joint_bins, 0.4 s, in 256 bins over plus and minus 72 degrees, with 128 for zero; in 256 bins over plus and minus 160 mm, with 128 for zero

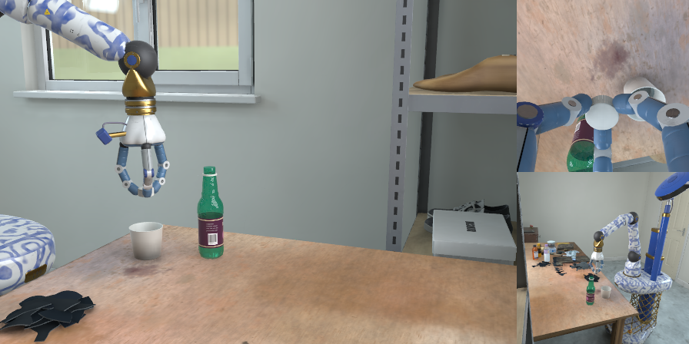R joints -24 12 -9 107 2 60 -117, 450 115 925, 1 0 -100, -67 74 -1, 24, tips 0 -20 146, 17 9 146, -18 10 146. Torso joints 418. Camera 1057 -810 1174, -36 91 -20, 93 37 0

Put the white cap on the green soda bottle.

122 132 127 103 129 148 108 17 128 128 128 128 128 128 128 128 128 128
